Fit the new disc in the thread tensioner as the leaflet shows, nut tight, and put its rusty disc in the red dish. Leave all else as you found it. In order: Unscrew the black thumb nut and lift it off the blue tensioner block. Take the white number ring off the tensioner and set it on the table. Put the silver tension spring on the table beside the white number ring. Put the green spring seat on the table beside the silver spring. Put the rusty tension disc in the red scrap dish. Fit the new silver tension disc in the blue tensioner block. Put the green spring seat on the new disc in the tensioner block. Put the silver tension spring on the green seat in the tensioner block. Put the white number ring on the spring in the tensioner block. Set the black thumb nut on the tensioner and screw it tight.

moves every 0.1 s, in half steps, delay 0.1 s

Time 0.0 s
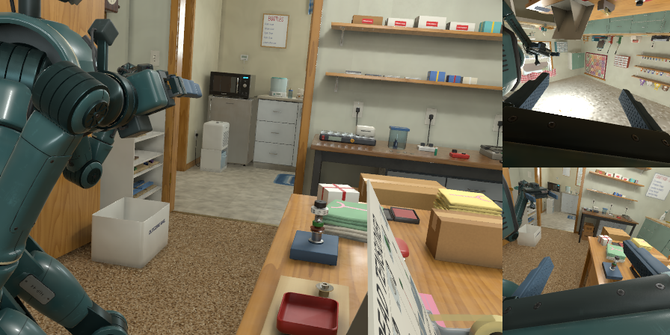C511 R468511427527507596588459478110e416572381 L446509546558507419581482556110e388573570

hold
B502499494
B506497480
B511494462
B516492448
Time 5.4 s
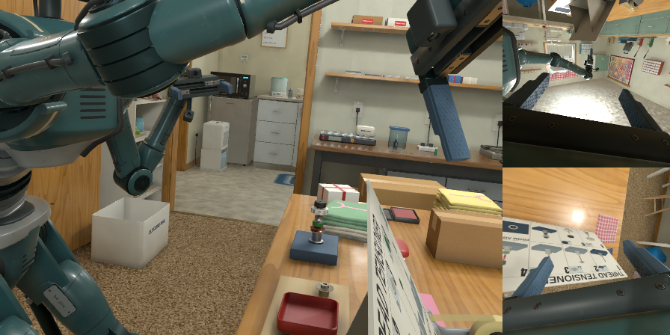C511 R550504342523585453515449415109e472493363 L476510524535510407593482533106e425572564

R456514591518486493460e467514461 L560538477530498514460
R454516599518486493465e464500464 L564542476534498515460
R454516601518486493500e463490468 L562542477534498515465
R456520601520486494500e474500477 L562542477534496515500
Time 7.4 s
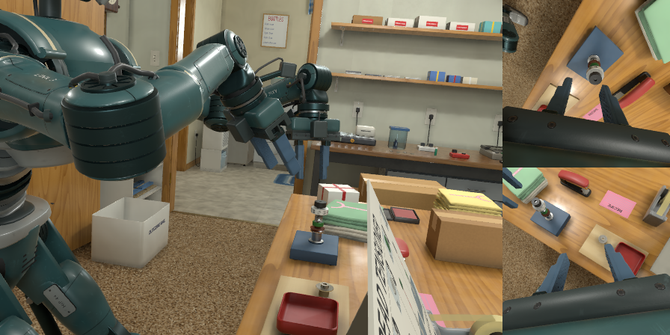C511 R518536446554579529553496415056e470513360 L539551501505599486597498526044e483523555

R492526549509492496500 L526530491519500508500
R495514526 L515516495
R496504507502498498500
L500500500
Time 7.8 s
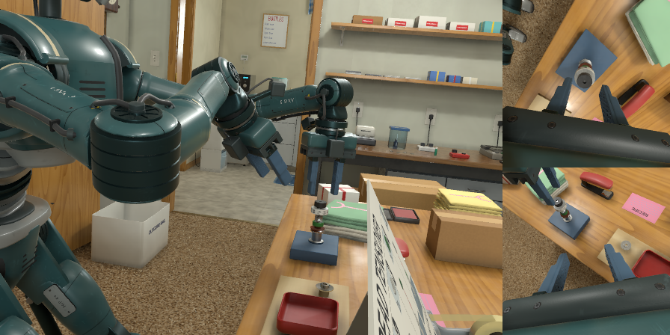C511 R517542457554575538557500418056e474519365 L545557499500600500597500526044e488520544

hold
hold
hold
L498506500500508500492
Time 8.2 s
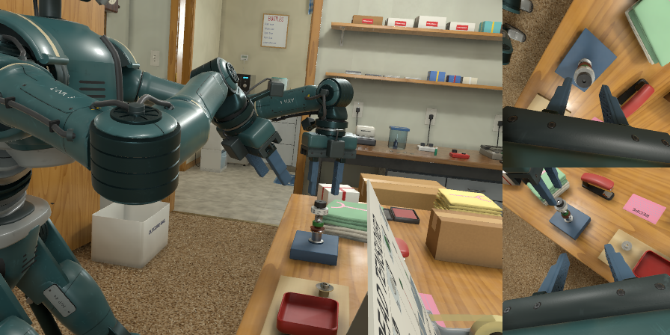C511 R517542458554575538558500418056e473519365 L545558499500600500597500526044e487520544

L498512500500516500500
L496516499500522500500
L496518499500522500500
L498516500500516500500
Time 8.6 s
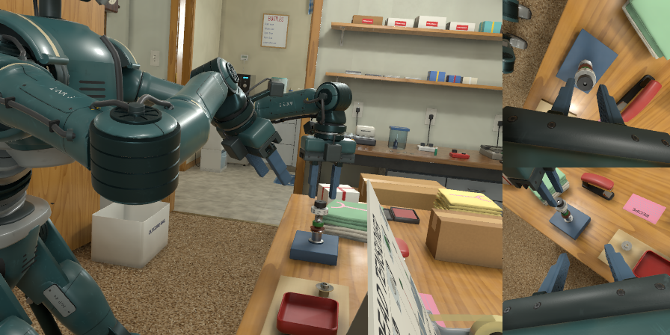C511 R517542458554575538558500418056e473519365 L545560499500600500599500514036e487521545

L498516500500510500500
L498516500
L500516500
L500510500
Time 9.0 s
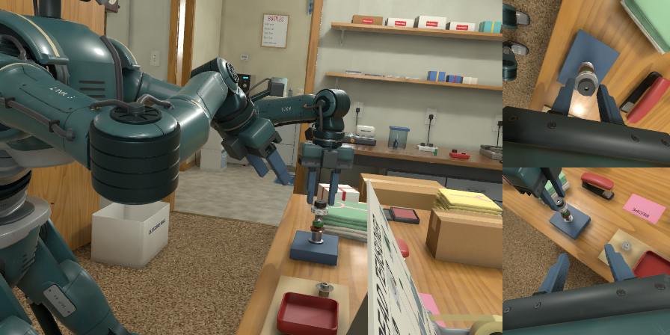C511 R517542458554575538558500418056e473519365 L544563499500600500600500508036e487522545

hold
hold
L502500500500500500476
hold
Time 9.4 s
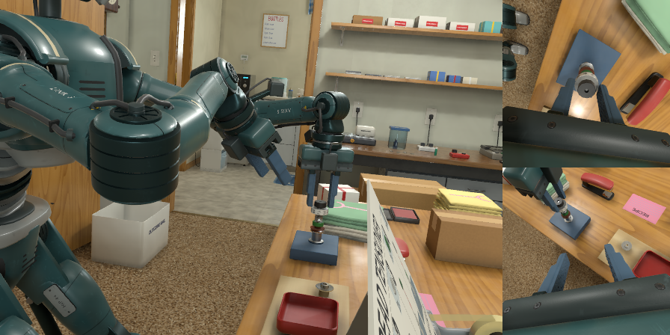C511 R517542458554575538558500418056e473519365 L544565499500600500600500508035e486523545

hold
hold
hold
hold
L500500498500456500500
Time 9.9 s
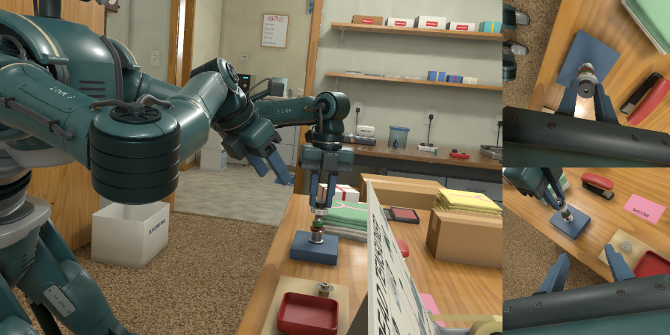C511 R517542458554575538558500418056e473519365 L544565499500600500600500508025e487523545

L500500498500410500500
L500500498500394500500
L500500498500390500500
L500500500500390500500e498516491
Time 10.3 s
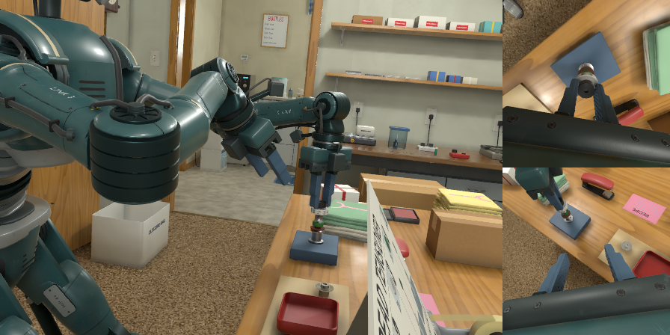C511 R516542458554575538558500418056e473519365 L544565499500600500577500564025e486524544

L502500500500392500500
L502500500500392500500
L502500500500390500500e500500500
L502500500500390500500
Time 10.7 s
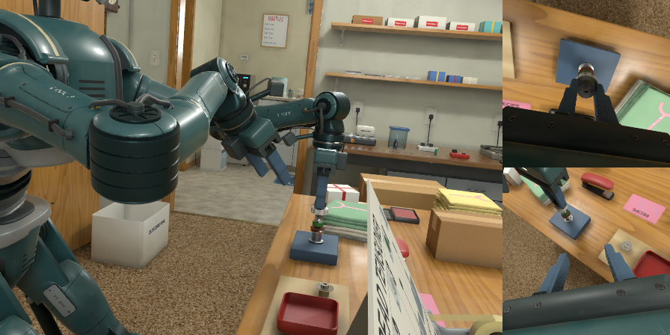C511 R516542458554575538558500418056e473519365 L544565499500600500507500600025e486527543

L502500500500392500500
L502500500500390498500e500498502
L502500500500390498500
L502500500500392500500
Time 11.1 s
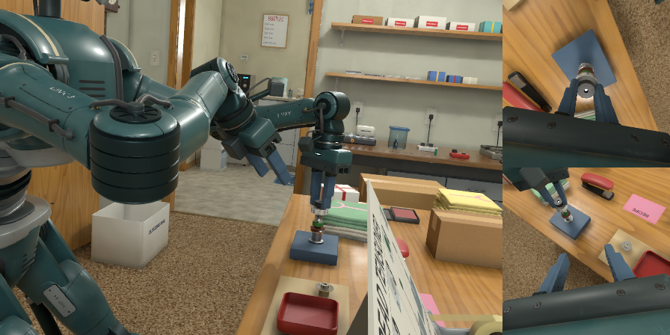C511 R517542458554575538558500418056e473519365 L544565499500600500433500574025e486527543

L502500500500390500500e500498502
L502500500500390500500
L502500500500390500500
L502500500500392500500
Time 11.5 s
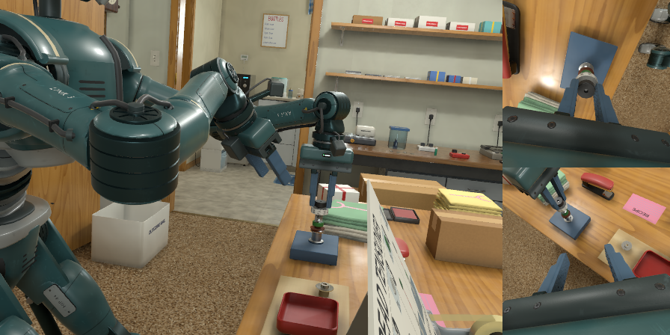C511 R516542458554575538558500418056e473519365 L544565499500600500400500503025e486527542

L502500502500400500500
L500500502500436500500
L500500500500476500510
L500500500500496500508
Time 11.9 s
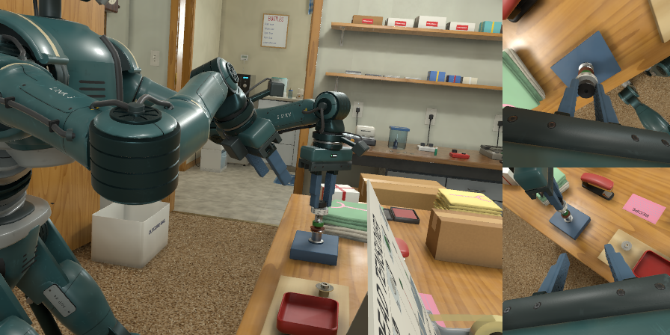C511 R517542457554575538558500418056e473519365 L544565499500600500415500447025e486529541

L500498500
hold
hold
hold
L500500500500544500500
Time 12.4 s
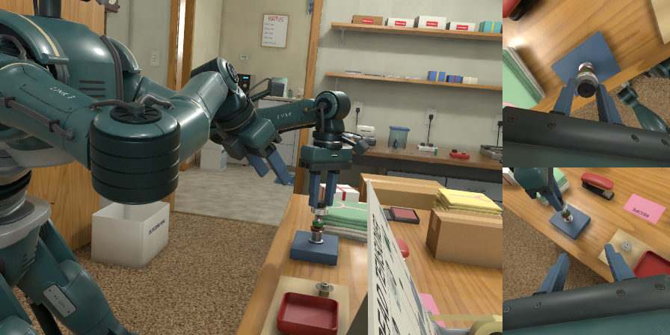C511 R517542458554575538558500418056e473519365 L544564499500600500415500447033e486529541

L500500500500590500500
L500500502500608500500
L500502502500610500500
L500500500500610500500
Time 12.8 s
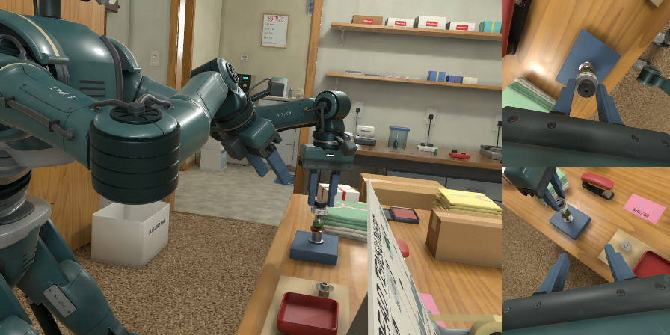C511 R517542458554575538558500418056e473519365 L544564499500600500400500496033e486527543

L500500498500610500500
L500500500500608500500
L500500500500608500500
L500500500500610500500
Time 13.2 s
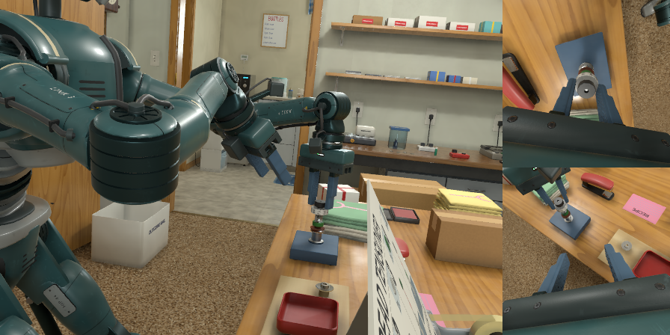C511 R517542458554575538558500418056e473519365 L544564499500600500429500570033e486524544

L500500500500610500500
L500500500500610500500
L500500500500610500500
L500500500500610500500
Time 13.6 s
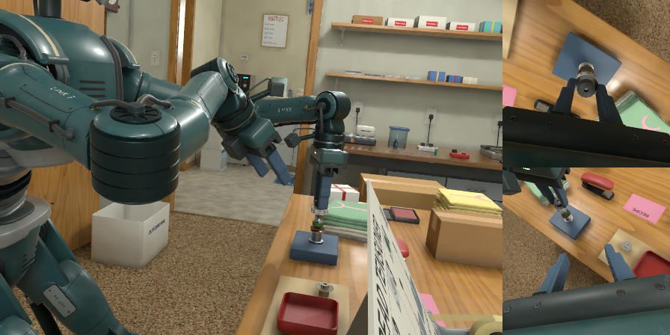C511 R517542458554575538558500418056e473519365 L544564499500600501501499600033e487521545

L500500500500610500500e500498502
L500500500500610500500
L498502500500610502500
L500500502500610502500
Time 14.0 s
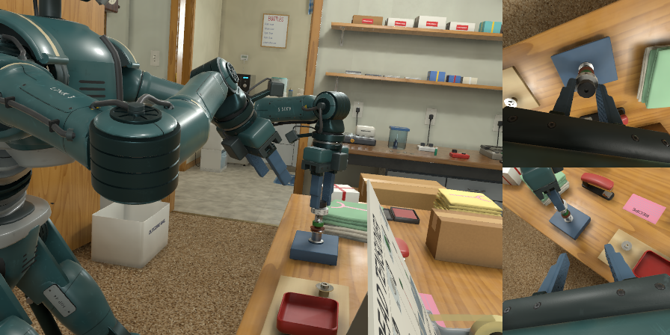C511 R517542458554575538558500418056e473519365 L544565499500600501574499568033e487520546

L500500500500608500500
L500500500498610500500
L500498500498610500500
L500500500500608500500
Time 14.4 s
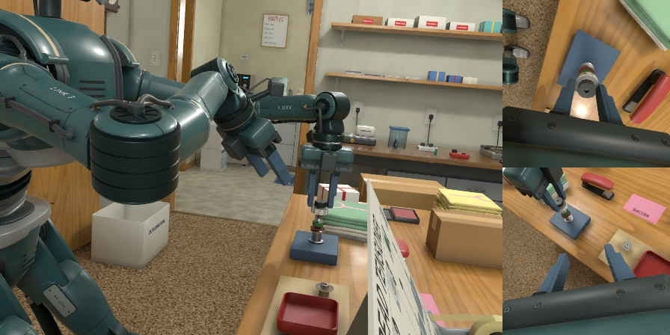C511 R517542458554575538558500418056e473519365 L544564499500600500600500493033e487518547

L500500500500610500500
L500500500500610500500
L500500500500610500500
L500500500500608500500
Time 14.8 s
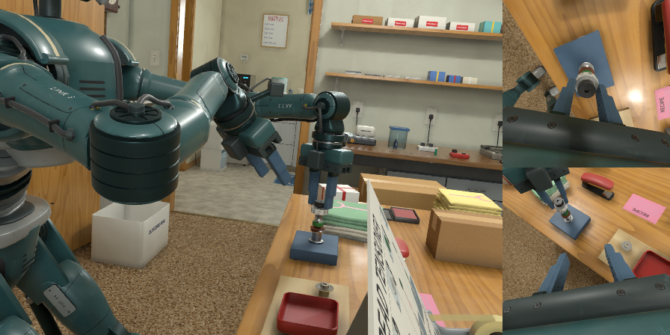C511 R517542458554575538558500418056e473519365 L544564499500600500571500429033e487516547

L500500500500610500500
L500500500500610500500
L500500500500602500500
L500500500500564500500
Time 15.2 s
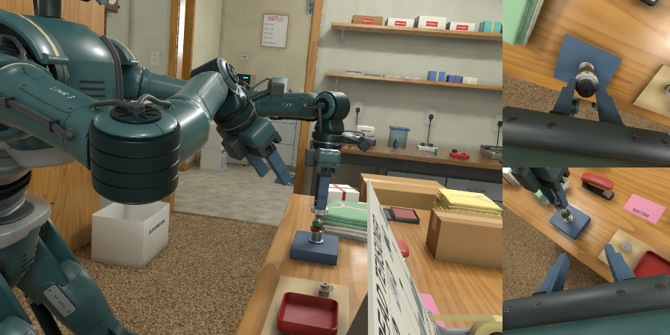C511 R517542458554575538558500418056e473519365 L544564499500600500498500400033e487514548

hold
hold
L500500500500500500479
hold
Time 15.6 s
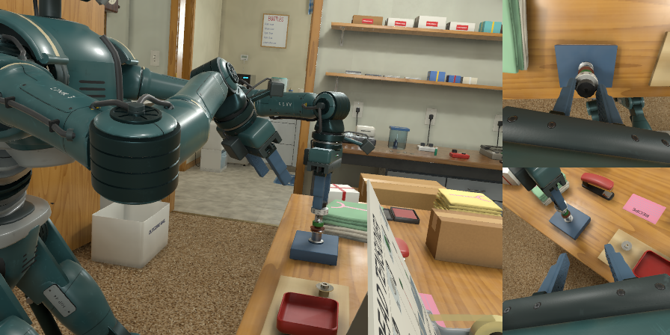C511 R517542458554575538558500418056e473519365 L544564499500600500460500408033e487514548

hold
hold
L500500500500492500500
L500500500500454500500
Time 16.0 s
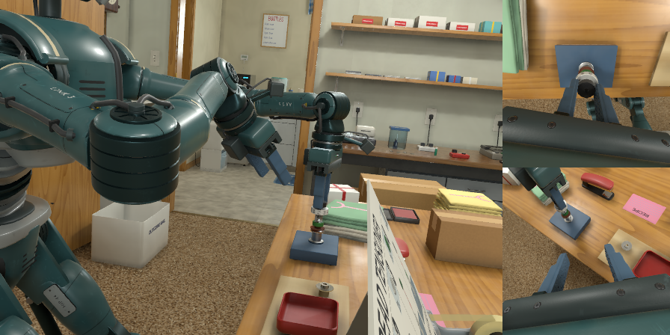C511 R517542458554575538558500418056e473519365 L544564499500600500460500408025e487514548

L500500500500414500500
L500500500500394500500e501512496
L500500500500390500500
L500500500500390500500
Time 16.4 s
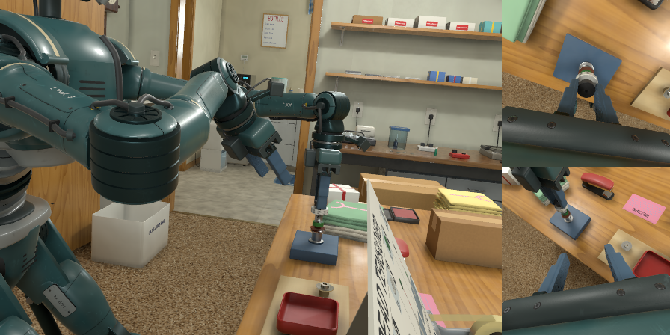C511 R517542458554575538558500418056e473519365 L544564499500600500512500401025e487515547

L500500500500388500500
L500500502500390500500
L500500502500388500500
L500500502500390500500
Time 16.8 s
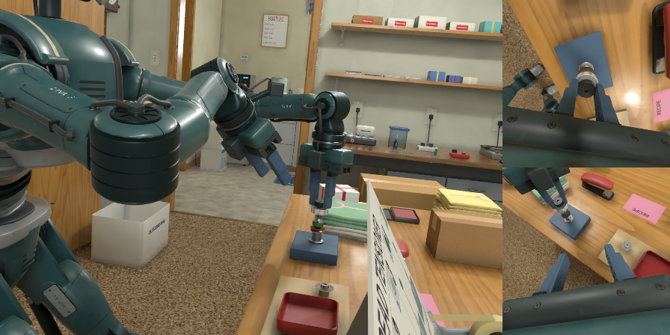C511 R517542457554575538558500418056e473519365 L544564499500600500581500441025e487517547

L500500502500388500500
L500500502500388500500
L500500502500390500500
L498500502500388500500e498514498
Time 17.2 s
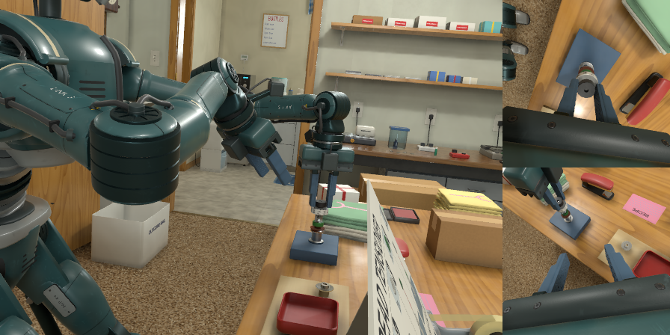C511 R517542457554575538558500418056e473519365 L544564499500600500600500508025e487518547

L498500502500388500500
L498500502500388500500
L498500502500390500500
L498500502500390500500
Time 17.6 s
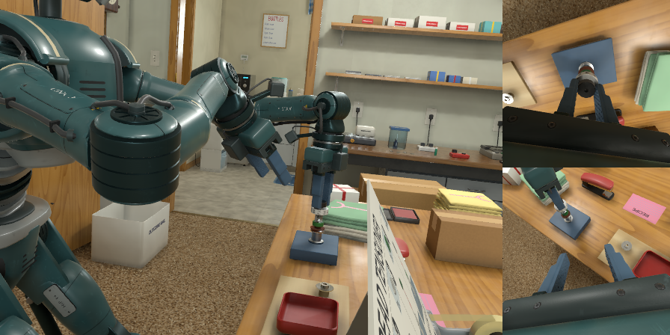C511 R517542458554575538558500418056e473519365 L545564499500600500553500585025e487520546

L498500500500390500500
L498500500500390500500
L498500500500390500500
L498500500500390500500e497518493
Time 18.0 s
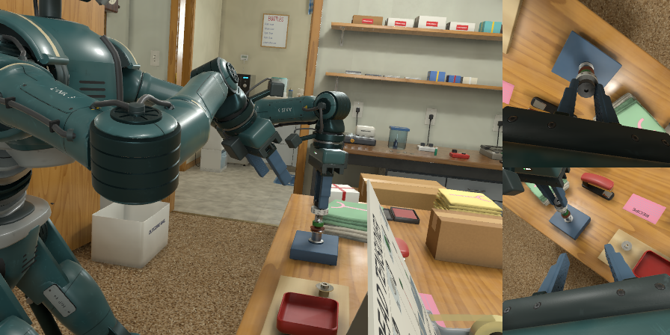C511 R517542458554575538558500418056e473519365 L545564499500600500475500597025e487522545

L498500500500388500500
L498500500500390500500
L498500500500390500500
L500500500500388500500
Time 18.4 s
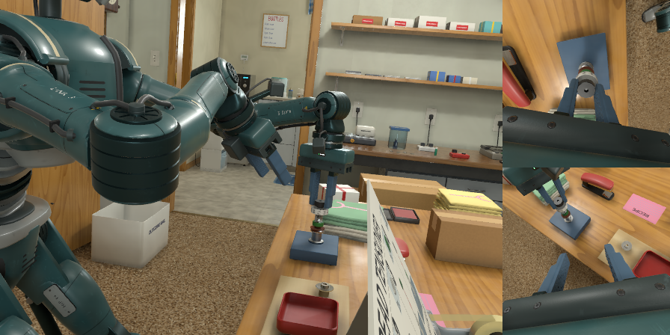C511 R517542458554575538558500418056e473519365 L544564499500600500412500548025e486525544

L500500500500390500500
L500498500500388500500
L500498500500396500500
L500498500500434500500
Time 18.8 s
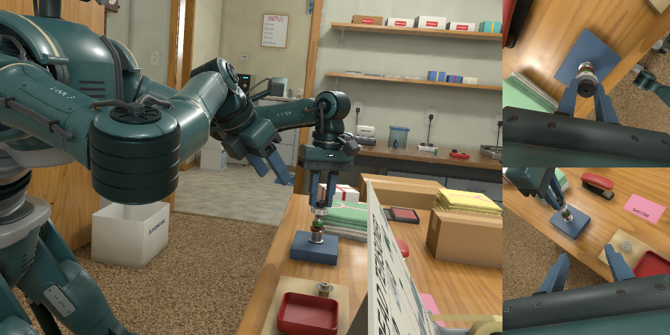C511 R517542458554575538558500418056e473519365 L544564499500600500405500468025e486528542

L500498500500476500510
L500498500500496500507
hold
hold
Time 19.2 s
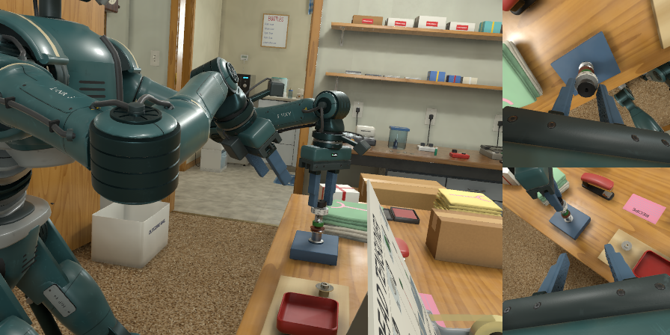C511 R517542458554575538558500418056e473519365 L544564499500600500419500442034e486528542

hold
hold
L500500500500546500500
L500500500500592500500
L500500500500610500500
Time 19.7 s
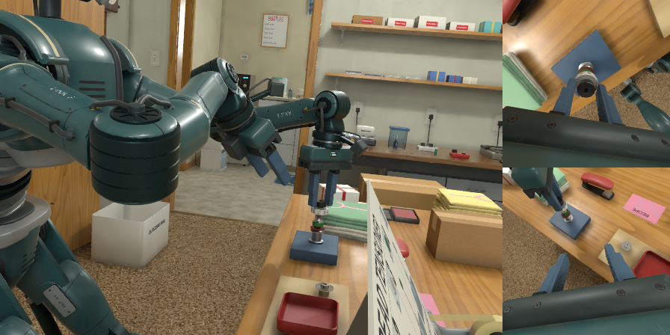C511 R517542458554575538558500418056e473519365 L544564499500600500408500462032e486528542

L500500500500610500500
L500500500500612500500e502494502
L500502500500610500500
L500502500500612500500
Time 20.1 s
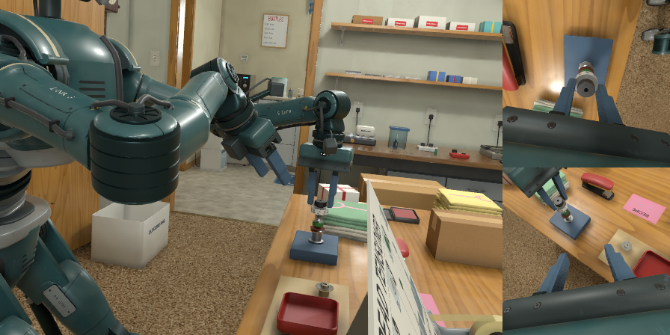C511 R517542458554575538558500418056e473519365 L544564499500600500409500542032e486525544

L500500500500610500500
L500498500500610500500
L500500500500612500500
L500500500500612500500
